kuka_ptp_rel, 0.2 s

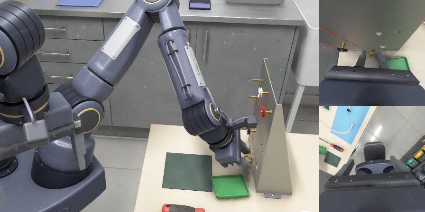R joints -56 28 -13 71 -8 96 43, 376 33 318, 0 0 -100, 0 -100 0, 110. L joints 93 27 67 123 -108 59 83, 327 551 46, 15 63 -76, 73 -59 -34, 33. Torso joints 492. Camera 792 -32 717, -68 45 -58, 55 84 0

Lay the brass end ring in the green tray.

L: PTP_REL {A1 0.09, A2 -0.13, A3 0.02, A4 0.25, A5 -0.52, A6 0.01, A7 0.54}
L: GRIP(0.4)
